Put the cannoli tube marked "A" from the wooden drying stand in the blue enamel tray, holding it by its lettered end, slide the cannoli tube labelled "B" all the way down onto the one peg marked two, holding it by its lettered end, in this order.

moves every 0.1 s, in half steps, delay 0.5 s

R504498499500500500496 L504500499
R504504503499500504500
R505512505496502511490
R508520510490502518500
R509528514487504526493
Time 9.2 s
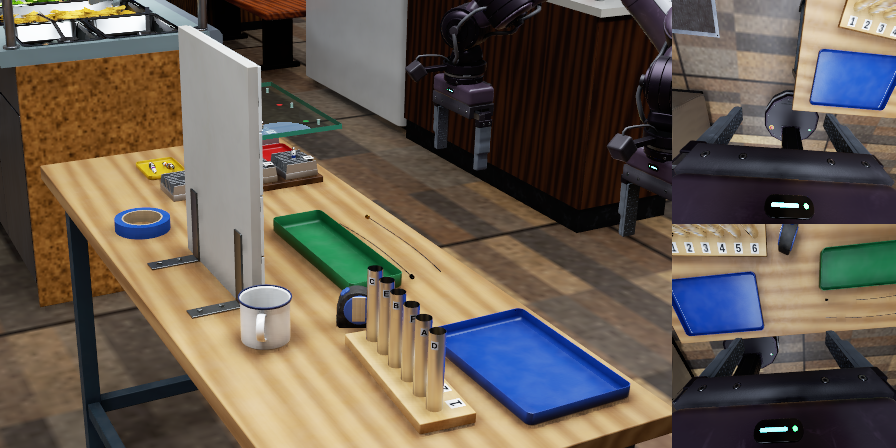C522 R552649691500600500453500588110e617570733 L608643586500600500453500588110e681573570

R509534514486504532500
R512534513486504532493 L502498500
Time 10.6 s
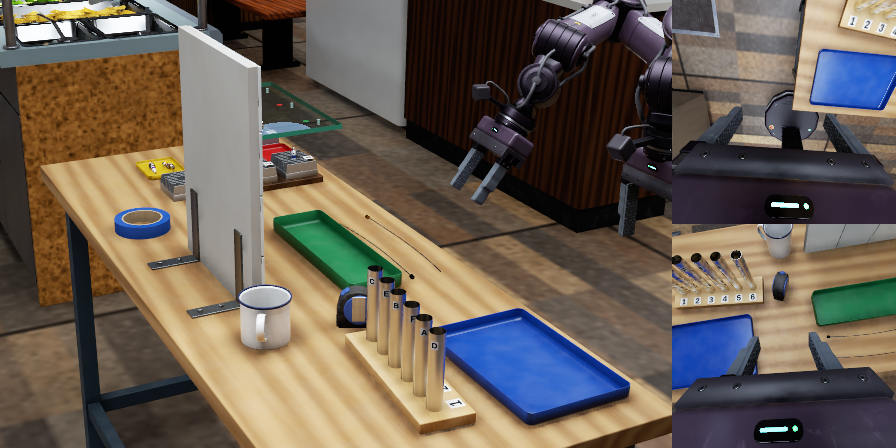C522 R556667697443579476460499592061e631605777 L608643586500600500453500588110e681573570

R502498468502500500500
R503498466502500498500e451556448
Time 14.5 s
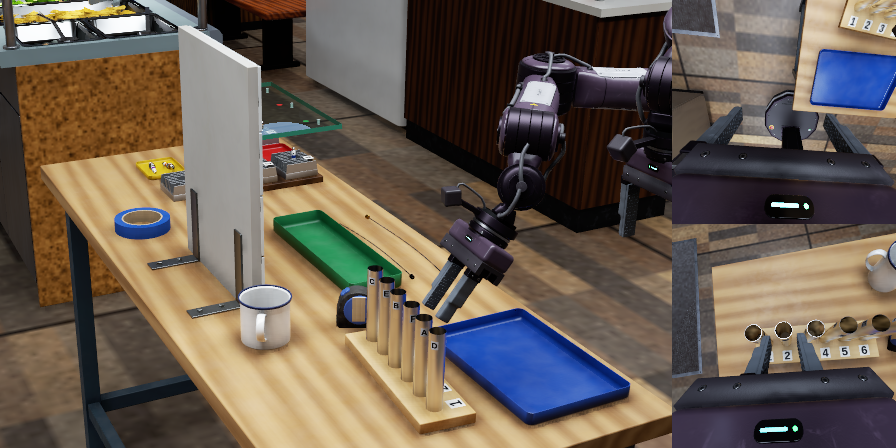C522 R538682614446581478462500592034e588620703 L608643586500600500453500588110e681573570

R500502500
hold
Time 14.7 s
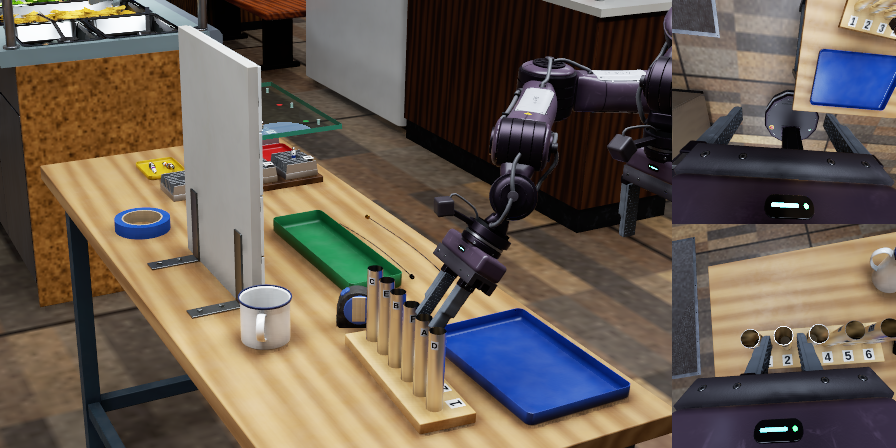C522 R536686613446581478462500592034e588622701 L608643586500600500453500588110e681573570

hold
R502498502500500500480
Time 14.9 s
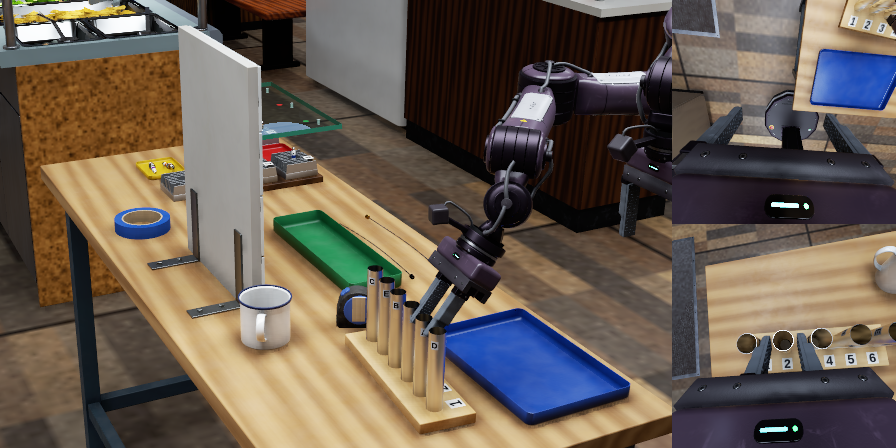C522 R534688613446581478462500592034e589623700 L608643586500600500453500588110e681573570

hold
hold
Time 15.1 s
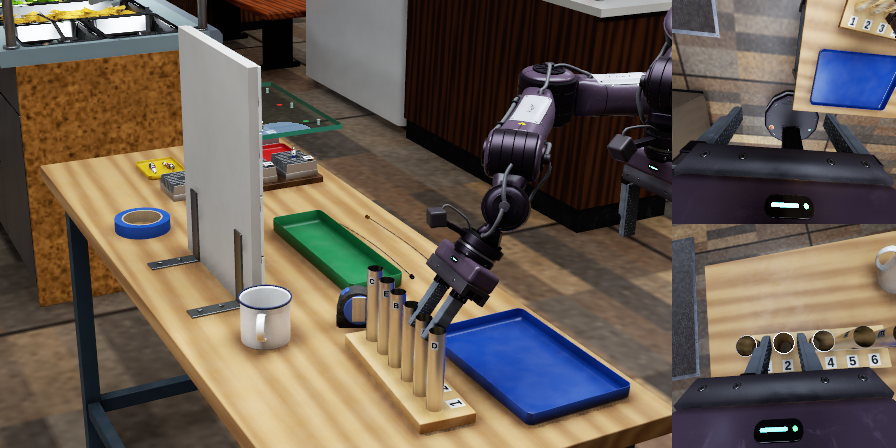C522 R534689612446581478462500592034e589623700 L608643586500600500453500588110e681573570

hold
hold
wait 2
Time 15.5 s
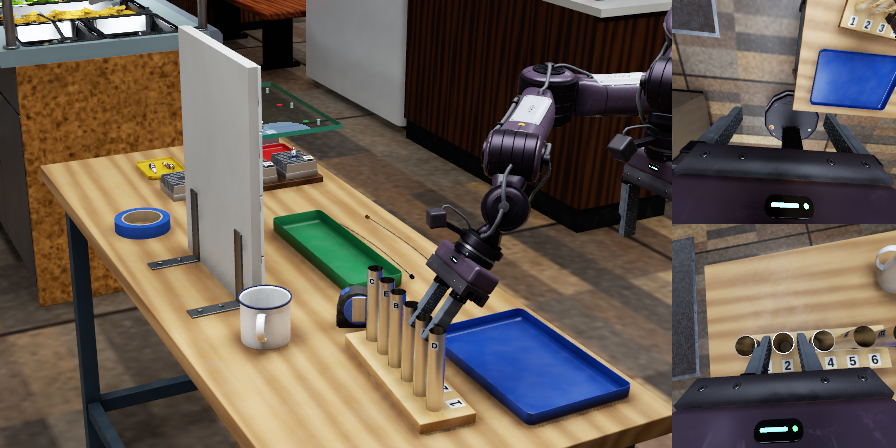C522 R534689612446581478462500592034e589624700 L608643586500600500453500588110e682573570

hold
hold
hold
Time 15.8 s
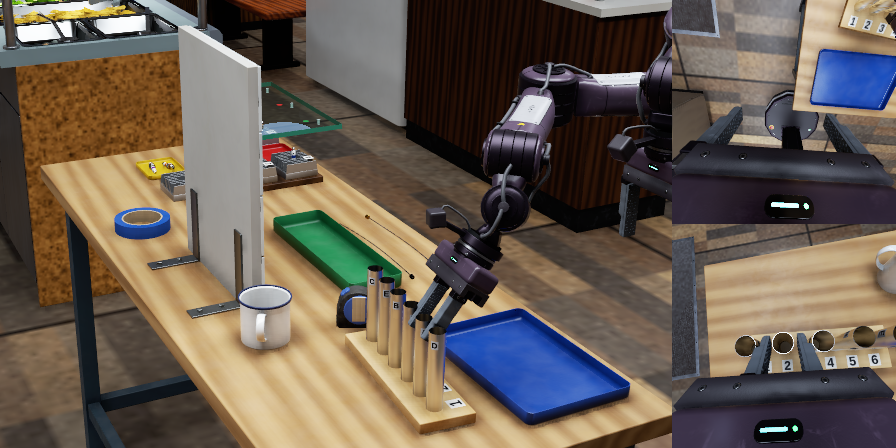C522 R534689612446581478462500592034e589624700 L608643586500600500453500588110e681573570

R504476501
R504452501e502474492
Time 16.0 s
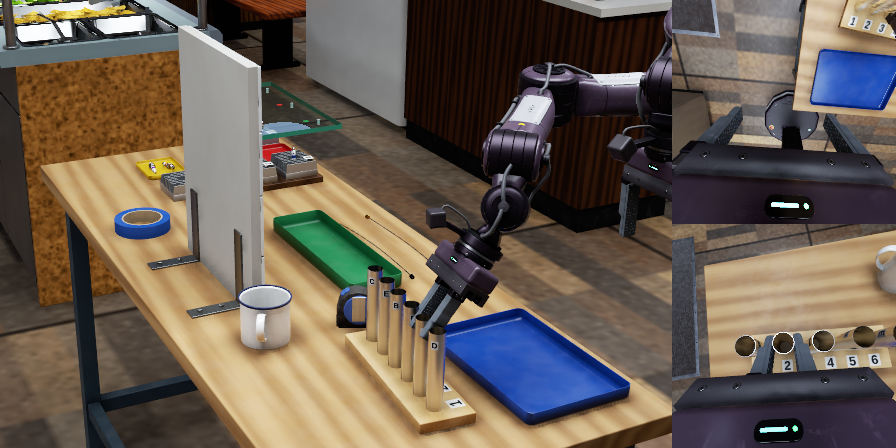C522 R534689612446581478462500592024e589624700 L608643586500600500453500588110e681573570

R504432501
R504420501
R504416503
R509420506
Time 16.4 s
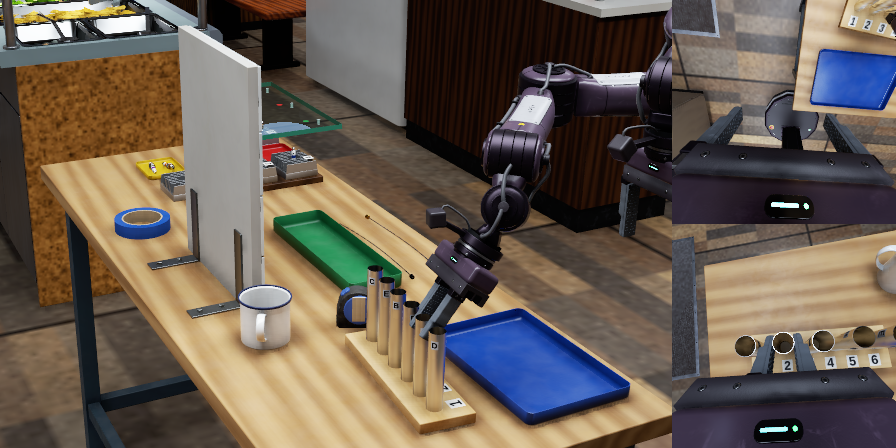C522 R533689612446581478462500592024e589624700 L608643586500600500453500588110e681573570

R531434520500496500500e504460519
R554452537500490500500e504450550
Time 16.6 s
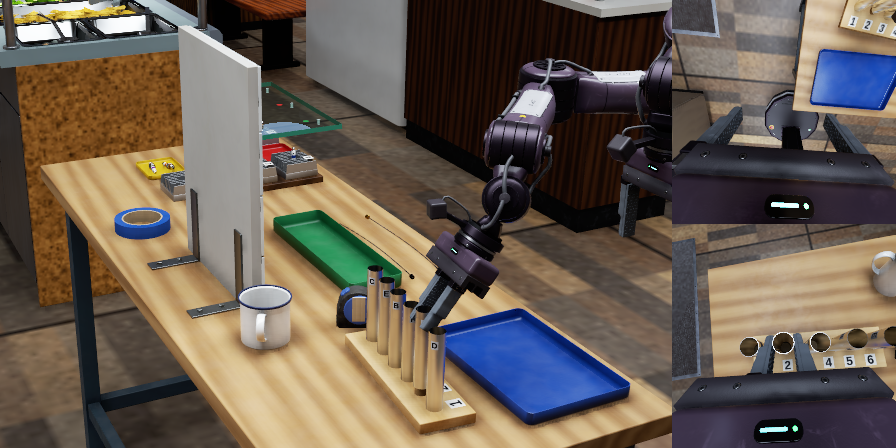C522 R533684613446581478462500592024e589621700 L608643586500600500453500588110e681573570

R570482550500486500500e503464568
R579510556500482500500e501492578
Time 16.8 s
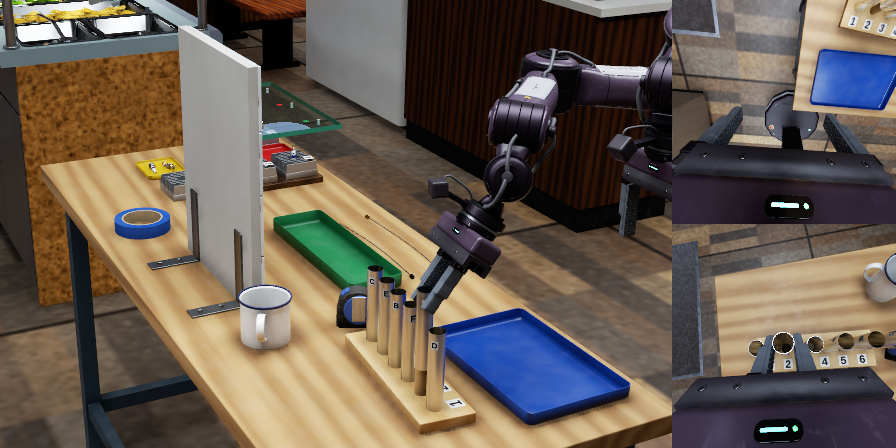C522 R534675612446581478462500592024e589617700 L608643586500600500453500588110e681573570

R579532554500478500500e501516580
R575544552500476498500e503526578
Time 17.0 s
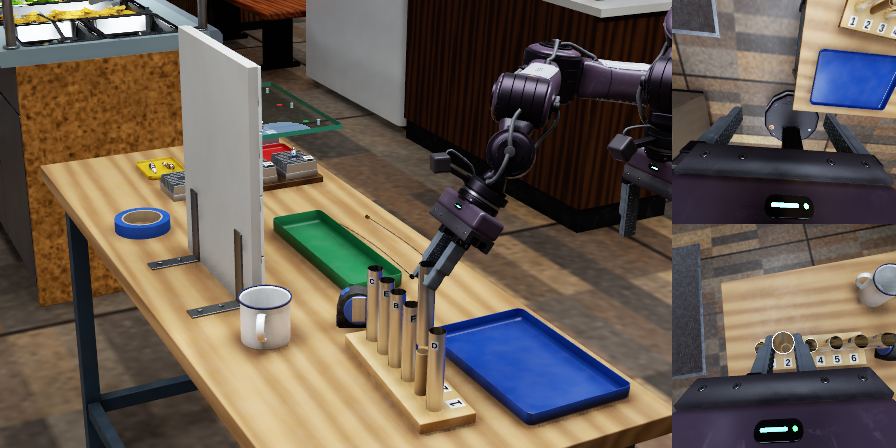C522 R534666613446581478462500592024e590613700 L608643586500600500453500588110e681573570

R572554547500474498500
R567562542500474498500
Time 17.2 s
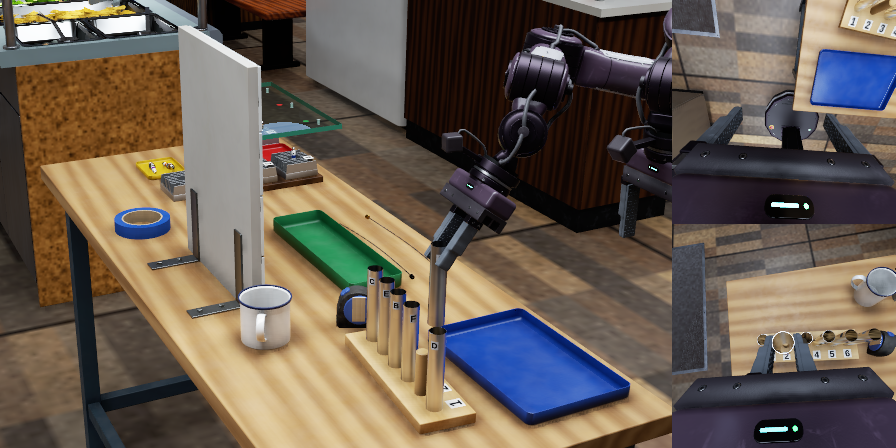C522 R540661616446581475458500591024e590607706 L608644586500600500453500588110e681573570

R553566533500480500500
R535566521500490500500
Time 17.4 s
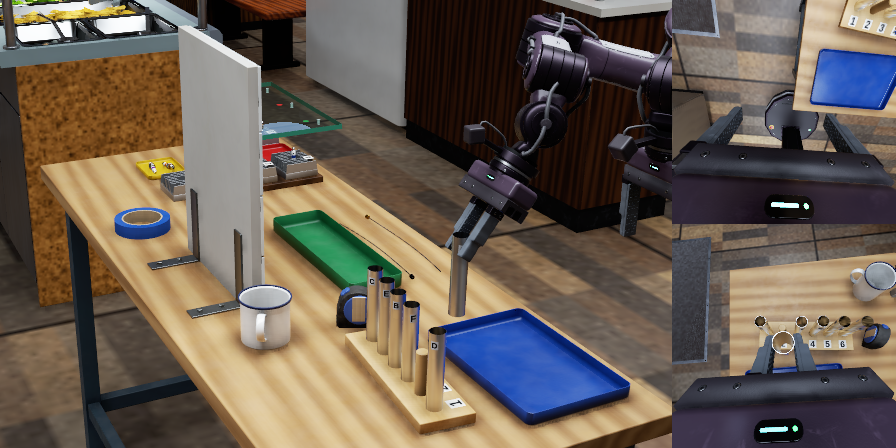C522 R549662623448580472452500588024e590606715 L608643586500600500453500588110e681573570

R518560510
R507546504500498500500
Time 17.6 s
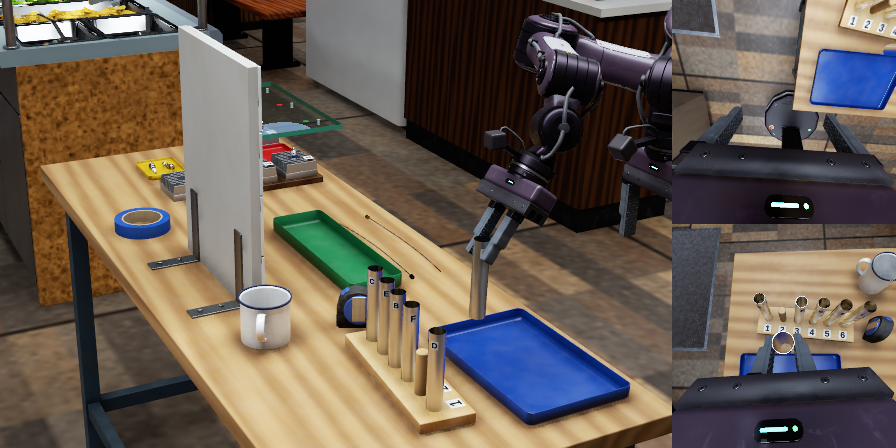C522 R557666628451581467445500583024e591608724 L608643586500600500453500588110e681573570

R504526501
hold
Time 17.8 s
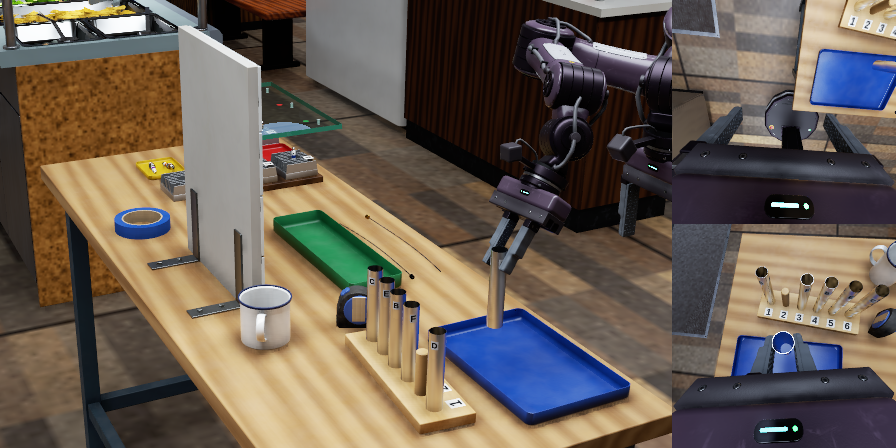C522 R564673633454581463437500577024e592613732 L608643586500600500453500588110e681573570

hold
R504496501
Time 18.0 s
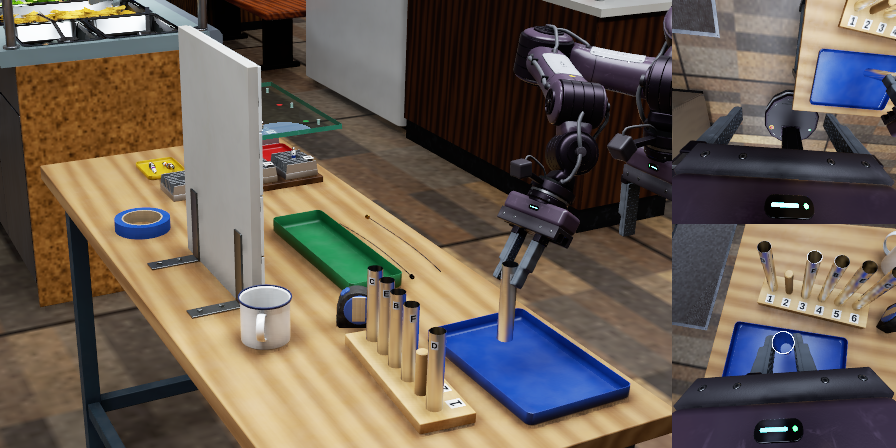C522 R568681636456581461433500575024e592617736 L608643586500600500453500588110e681573570

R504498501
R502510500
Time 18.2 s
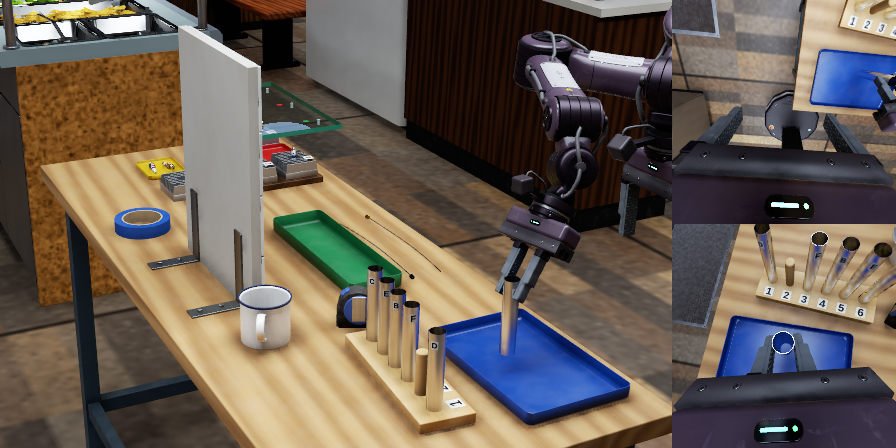C522 R568686636456581461433500574024e592619737 L608643586500600500453500588110e681573570

R502520500
R502522500
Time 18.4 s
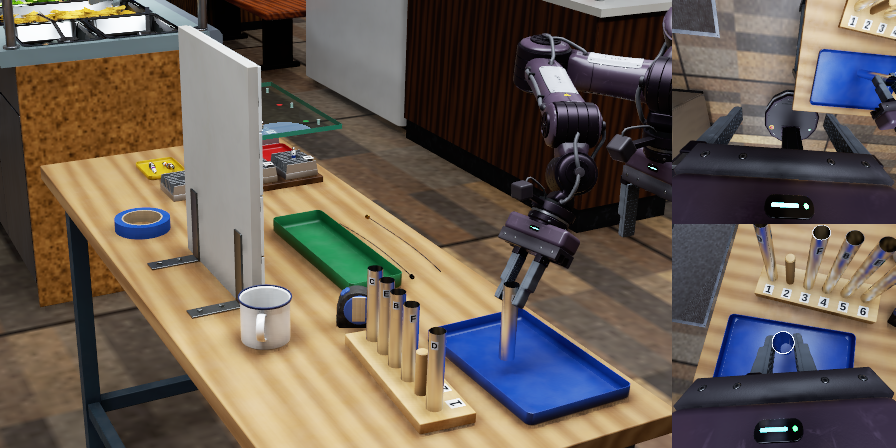C522 R568687636456581460433500574024e592620737 L608643586500600500453500588110e681573570

R502520500
R502516500
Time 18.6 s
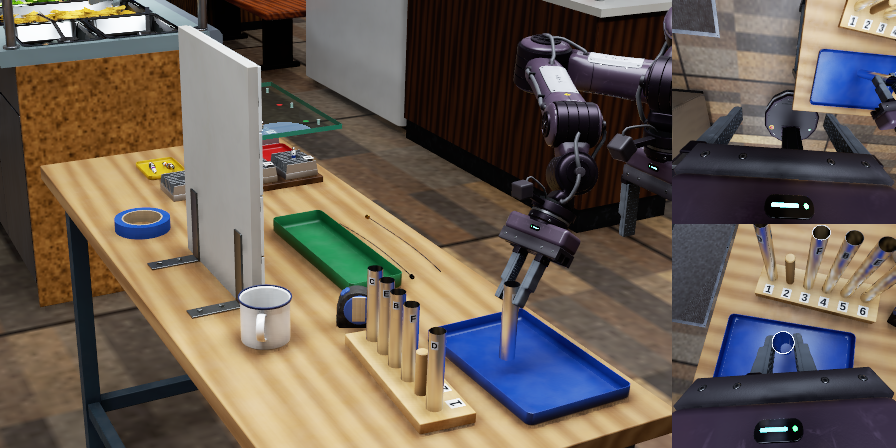C522 R569687636456581460433500574024e592620737 L608643586500600500453500588110e681573570

R502512500500500500511
hold
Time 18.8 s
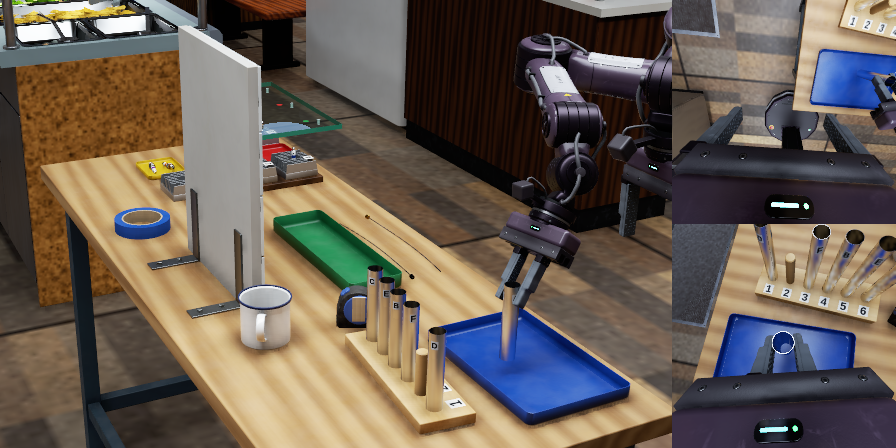C522 R569688636456581460433500574024e592620737 L608643586500600500453500588110e681573570

R504500501
hold
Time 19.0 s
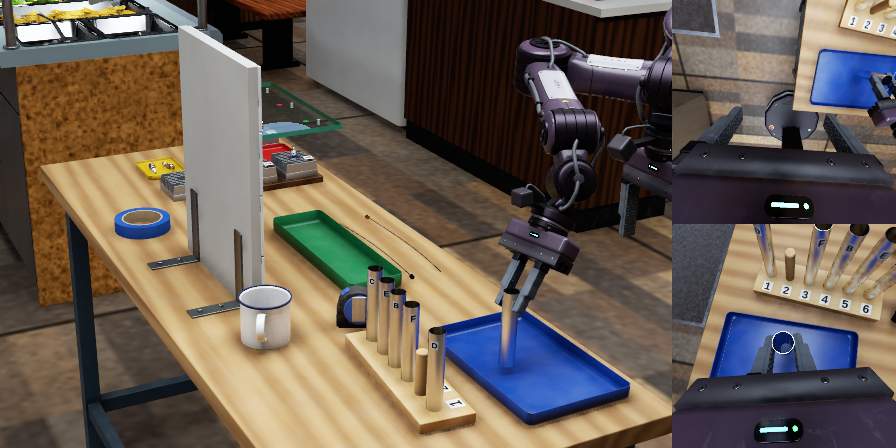C522 R569691636456581460433500574024e592622737 L608643586500600500453500588110e681573570

hold
hold
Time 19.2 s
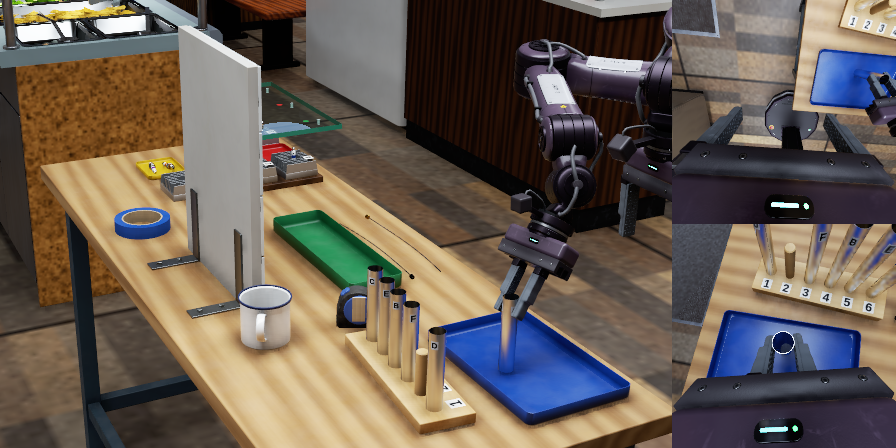C522 R568693636456581460433500574024e592623737 L608643586500600500453500588110e681573570

hold
hold
